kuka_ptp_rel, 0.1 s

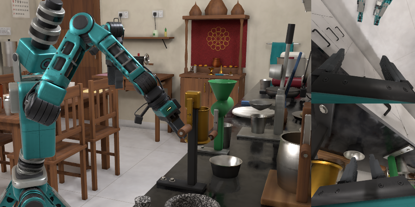R joints 152 -13 142 119 83 27 89, 470 -397 125, 56 -20 -80, 10 98 -18, 33. L joints 132 7 -92 85 131 -97 80, 344 -42 252, 0 0 -100, 0 100 0, 94. Torso joints 83. Camera -43 -1416 456, 37 91 -20, 93 -38 -1

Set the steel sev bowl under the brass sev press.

R: PTP_REL {A1 -3.27, A2 -1.09, A3 -0.35, A4 -0.24, A5 11.81, A6 1.33, A7 -8.80}
L: PTP_REL {A1 -0.05, A2 0.02, A3 -0.03, A4 0.05, A5 -0.04, A6 0.05, A7 -0.01}
